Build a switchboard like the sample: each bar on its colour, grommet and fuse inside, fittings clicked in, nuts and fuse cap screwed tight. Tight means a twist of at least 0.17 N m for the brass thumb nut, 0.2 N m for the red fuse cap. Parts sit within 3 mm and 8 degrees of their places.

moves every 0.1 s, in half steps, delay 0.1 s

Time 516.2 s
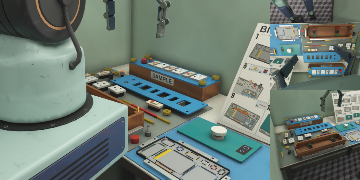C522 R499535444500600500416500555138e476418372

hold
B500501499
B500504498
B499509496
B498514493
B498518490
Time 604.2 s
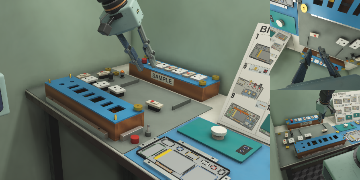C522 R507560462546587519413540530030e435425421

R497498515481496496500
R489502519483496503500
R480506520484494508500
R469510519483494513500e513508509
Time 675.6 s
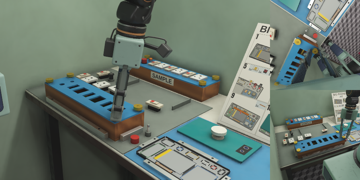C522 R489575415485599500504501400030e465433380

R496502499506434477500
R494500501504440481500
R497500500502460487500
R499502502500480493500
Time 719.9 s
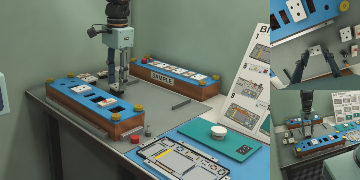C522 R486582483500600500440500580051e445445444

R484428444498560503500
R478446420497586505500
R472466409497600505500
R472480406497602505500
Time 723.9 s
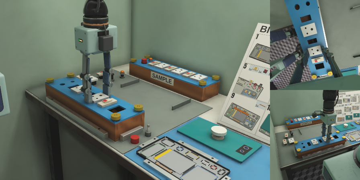C522 R474577444500600501574500568051e433430431

hold
hold
hold
hold
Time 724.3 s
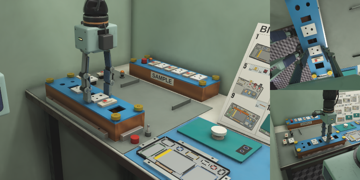C522 R474576444500600501574500568057e432430431

R500488500
R499478504
R499476532
R505484562500500500466
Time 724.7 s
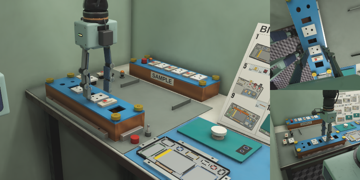C522 R474573445500600501574500568057e431428430

R507490596
R508494616
R508496629
R507500631
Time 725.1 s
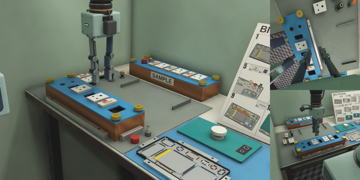C522 R476570467500600500574500568026e426432438

R508502633
R507502631
R507508631
R507514623
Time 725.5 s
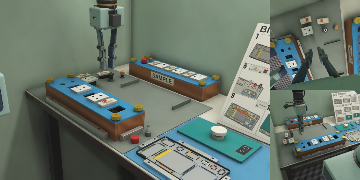C522 R477571496500600500573500568023e424444451

R506526605
R505536572
R505534538
R503526512
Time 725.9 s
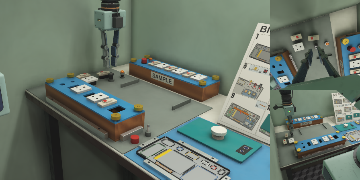C522 R478577515500600500573501568023e426458462

R502514501
R501506498501500498500
hold
R500500500
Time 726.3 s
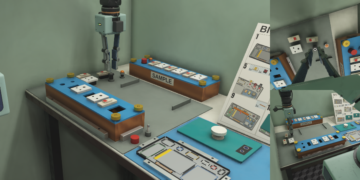C522 R478580516500600500573500568023e427461463

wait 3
R500508500
R500514500
R500518500
R500516500
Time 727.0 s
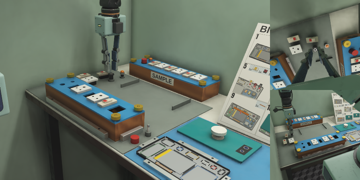C522 R478581516500600500573499568023e427462464

R500510500
hold
hold
R500500500500500500485
hold
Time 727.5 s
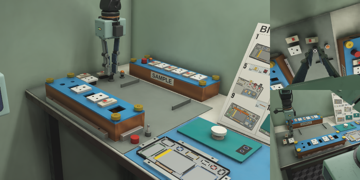C522 R478583516500600500573499568023e428463464

hold
hold
hold
hold
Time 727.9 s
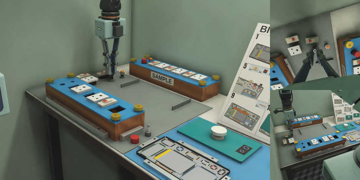C522 R478583516500600500573499568012e428463464

R500500500500500500495
hold
hold
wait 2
R500484500
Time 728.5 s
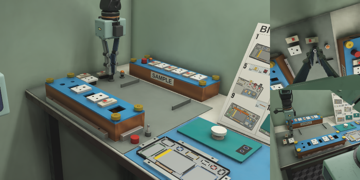C522 R478583516500600500573499568012e428463464

R498466496
R487440483
R472426463500500503500
R451430435e457420450
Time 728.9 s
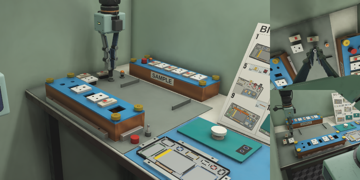C522 R477576515500600501573499568012e426458462

R434446413499500504500
R422466402498500506500
R421480397
R418492395498500506500
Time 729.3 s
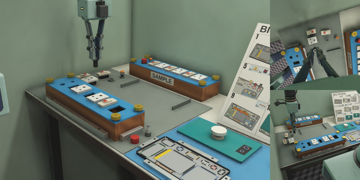C522 R464564498498600502574500568012e417439448

R419500397498500506500
R431512411497500505500
R447524433497500505500
R471528462
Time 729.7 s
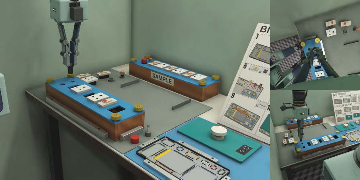C522 R448564476495600502574502568012e411428433

R490524486
R500516497
hold
hold
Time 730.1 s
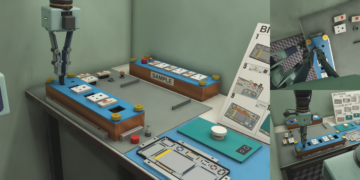C522 R444569471493600501574504568012e412428434

hold
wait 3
R500504500
R500508500
R503508500
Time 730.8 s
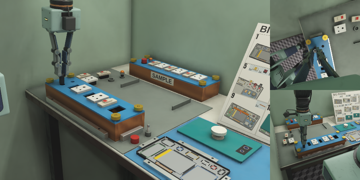C522 R444569471493600501574504568012e412428434

R504504501501500498500
R500504500500500493500
R496504499500500486500
hold
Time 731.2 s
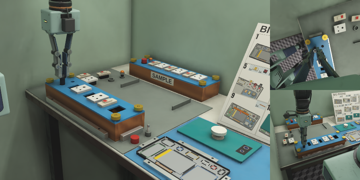C522 R444571471497600501574501568012e412429435

R499500502
hold
hold
R500512500
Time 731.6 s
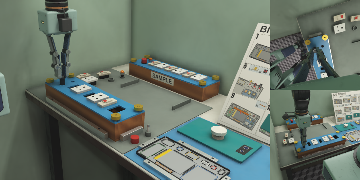C522 R444571471500600501574499568012e409428434

R498522499
R497530500
R497530500
R500528500
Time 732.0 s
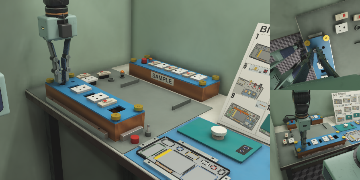C522 R443576472500600501574499568012e410430437

R498526499
R498528499
R498524499
R498516499
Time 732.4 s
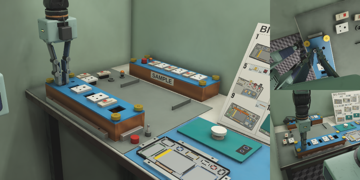C522 R443576472500600502574499567012e411431439

R498506499
R498500499
R498496499
hold
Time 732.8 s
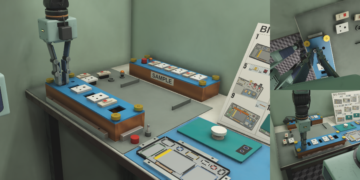C522 R443576472500600502574499568012e411431438

hold
hold
R500496500500500500510
R500496500500500500506
hold
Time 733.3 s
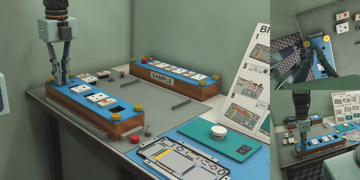C522 R443576471500600502574499568016e411431438

hold
hold
R500500500
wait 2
R500488500
R504474505
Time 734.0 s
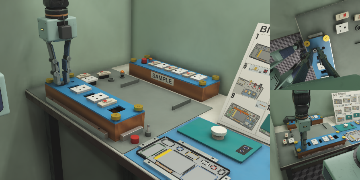C522 R443576471500600502574499568018e410431438

R513470527
R526476556500500500540
R540488585500500500540
R548498601498500499540
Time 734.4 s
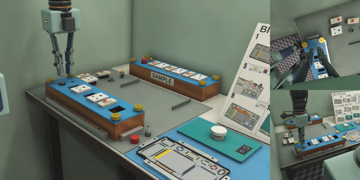C522 R446570477500600502574499568018e409430437

R552512606498500499538
R548526601
R535544574
R521554547e516554546
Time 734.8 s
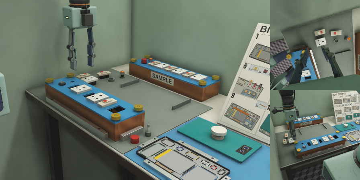C522 R457572499500600500574500568062e413443452

R509544519e509534526
R502526504e505514511
R500512500503498500500
R500506500
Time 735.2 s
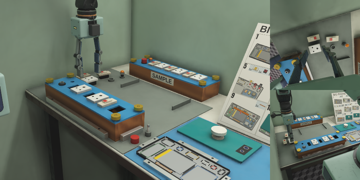C522 R460581505500600500574500568062e415451459

hold
hold
hold
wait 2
R500508500500502500500
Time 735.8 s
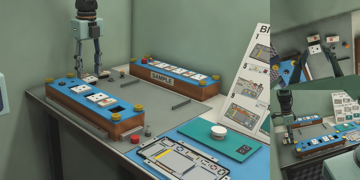C522 R460582505500600501573499568062e416451459

R500516500
R500520500
R500518500
R500510500
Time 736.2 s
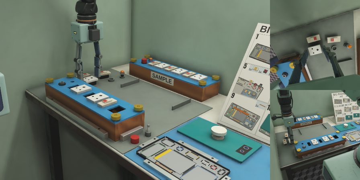C522 R459585505500600501574499568062e416453460

hold
hold
R500500500500500500482
hold
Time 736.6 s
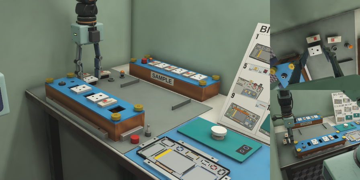C522 R460586505500600501574499568061e416453460

hold
hold
hold
hold
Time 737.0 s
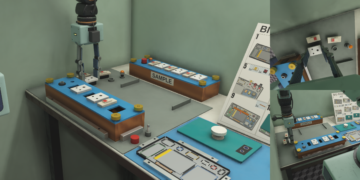C522 R460586505500600501574499568051e416453460

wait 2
R500486500
R501466496
R508440479
R516426457499500502500
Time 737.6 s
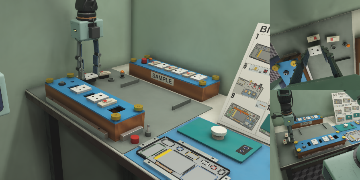C522 R460581505500600501574499568051e416451459

R528430427
R539448400499502504500
R542468387
R545482382498500503500
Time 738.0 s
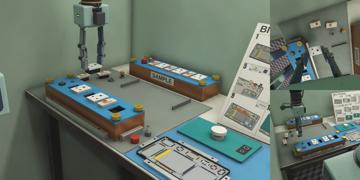C522 R466568487499600502574500567051e418438447

R543490381498498503500
R545492382
R545494382498500503500
R545496382498500503500
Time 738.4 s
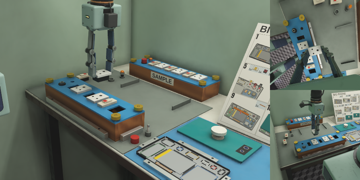C522 R476565461497600502574501568051e426430435

R545500382
R543504385499500502500
R534516404499500502500e539504484
R526526430499500502500
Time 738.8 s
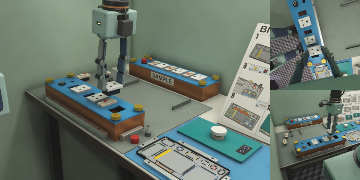C522 R485566436494600502574503568051e434427425

R515528462
R507520487
R500512500
R499506502
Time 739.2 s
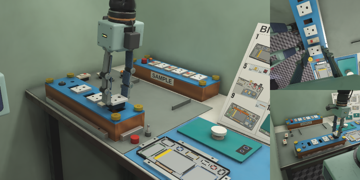C522 R488571428494600501573504568051e441429425

hold
hold
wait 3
R503502500499498502500
R504506501
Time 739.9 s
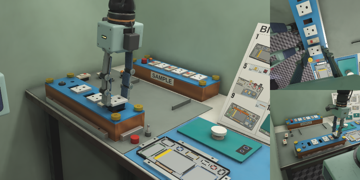C522 R488571429494600501573504568051e441430425

R507506500
R506502499
R500502500500500493500
R497506500499500487500
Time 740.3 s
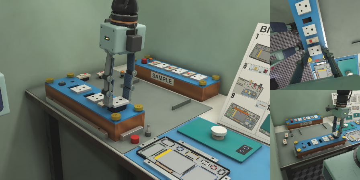C522 R489572428494600500573505568051e443431426

R496504502
R499502502500500497500
hold
hold
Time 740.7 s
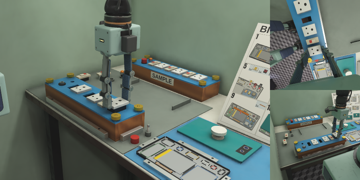C522 R488573429499600500573501568051e441430426

R500512500
R500526500
R500532500
R500526500
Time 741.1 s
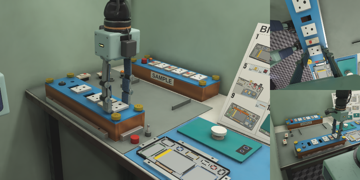C522 R488576429499600500573501568051e443431427

R500524500
R500522500499500502500
R500514500
R500504500
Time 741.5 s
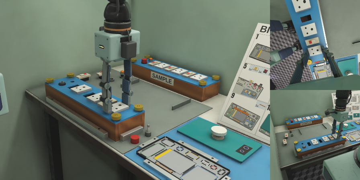C522 R488577429499600500573500568051e444432427

R500498500
R500494500
hold
hold
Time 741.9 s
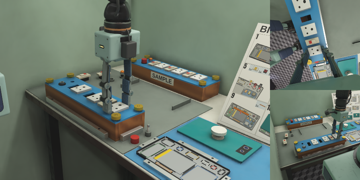C522 R488577429499600500573500568051e443431427

R500494500
hold
R500496500500500500510
R500496500500500500506
hold
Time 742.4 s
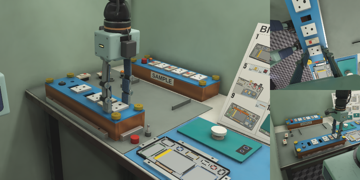C522 R488576429500600500573500568053e443431427

R500500500
hold
hold
hold
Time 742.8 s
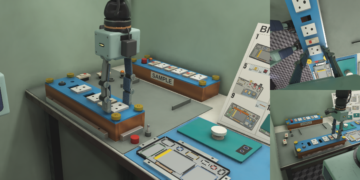C522 R489576429500600500573500568057e442431427

R500490500
R499478504
R499476529
R500482559500500500471
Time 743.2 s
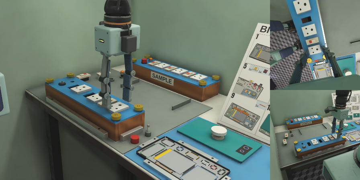C522 R488573429500600500573500568057e441430426

R501490592
R500496613
R500498623
R500500628
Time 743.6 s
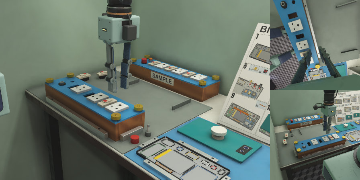C522 R489571450500600500573501569028e435432434

R500502628
R500502628
R501500626
R500500628503502500500
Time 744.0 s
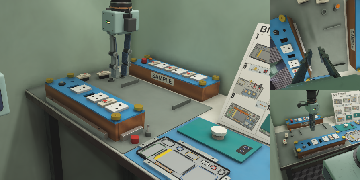C522 R489571478499600499573501568028e432441446

R501502626
R501504629
R501510626
R501518622
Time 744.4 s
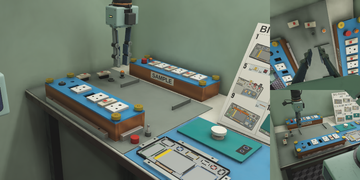C522 R488571506499600499573501568028e431453457

R503532596
R502542566
R503538534
R502526511
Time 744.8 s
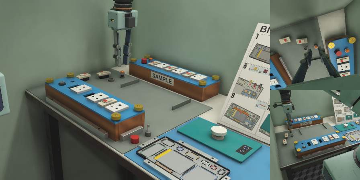C522 R488578525499600499573501568028e434470466

R503512500
R501506498501500498500
hold
hold
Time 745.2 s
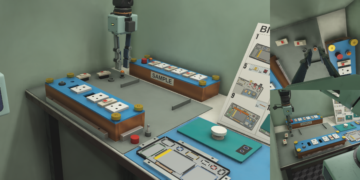C522 R488581525500600500573500568028e435473467

hold
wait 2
R502510501
R503520500503500500500
R501524498
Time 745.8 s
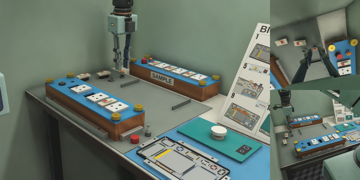C522 R489582525500600500573500568028e435473467

R501520498
R500512500
hold
R498500499
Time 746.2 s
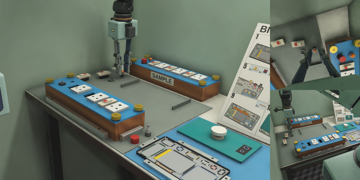C522 R489586525500600501573499568028e436475467

R498500499500500500482
R500500500
hold
hold
